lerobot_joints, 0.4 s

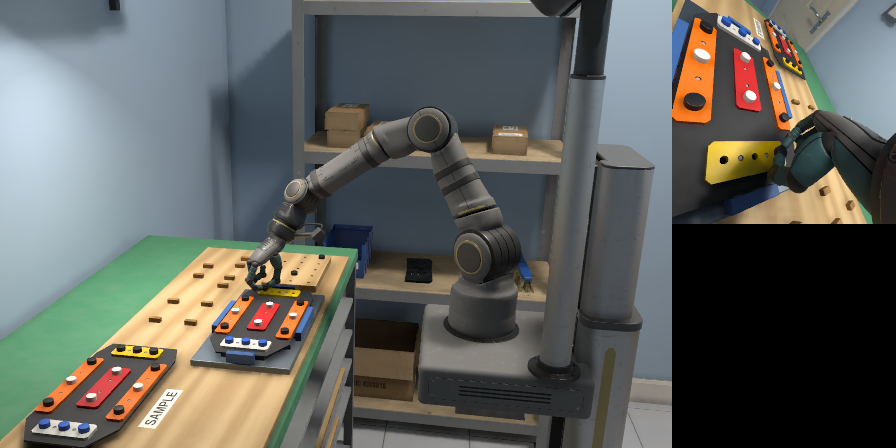R joints 42 27 32 104 30 37 -81, 515 -22 44, 0 0 -100, 71 70 0, 5, tips 15 27 90, 15 50 92, 6 38 53. Torso joints 496. Base. Camera 155 1283 608, 15 -94 -30, -99 -16 1
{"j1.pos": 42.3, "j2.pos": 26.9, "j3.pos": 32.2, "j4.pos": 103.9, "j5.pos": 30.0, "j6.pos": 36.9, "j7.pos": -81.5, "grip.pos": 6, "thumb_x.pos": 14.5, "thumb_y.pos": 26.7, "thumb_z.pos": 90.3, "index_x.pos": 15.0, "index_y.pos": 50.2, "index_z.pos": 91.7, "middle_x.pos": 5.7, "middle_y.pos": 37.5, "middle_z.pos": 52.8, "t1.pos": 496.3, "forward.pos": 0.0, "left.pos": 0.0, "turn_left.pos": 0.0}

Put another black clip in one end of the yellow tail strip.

{"j1.pos": 42.4, "j2.pos": 27.1, "j3.pos": 32.2, "j4.pos": 104.0, "j5.pos": 30.0, "j6.pos": 36.6, "j7.pos": -81.6, "grip.pos": 0, "thumb_x.pos": 15.5, "thumb_y.pos": 30.7, "thumb_z.pos": 88.3, "index_x.pos": 16.0, "index_y.pos": 45.2, "index_z.pos": 88.7, "middle_x.pos": 5.8, "middle_y.pos": 37.5, "middle_z.pos": 52.7, "t1.pos": 496.3, "forward.pos": 0.0, "left.pos": -0.2, "turn_left.pos": 0.0}
